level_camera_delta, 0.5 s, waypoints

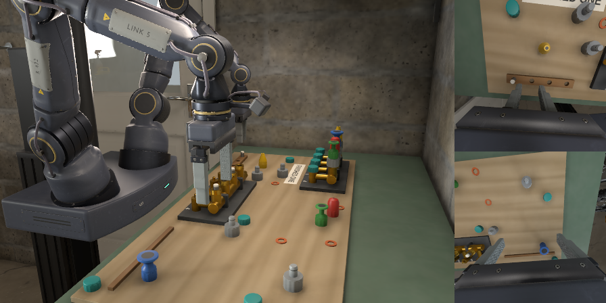R -28 251 669, 0 100 0, -32 0 -95, 110. L 41 341 1368, 0 100 -1, -31 -1 -95, 34. Base. Camera 447, -1 27 96, 100 3 0

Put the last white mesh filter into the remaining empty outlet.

R500500500 L506519552501500500500 B500500500
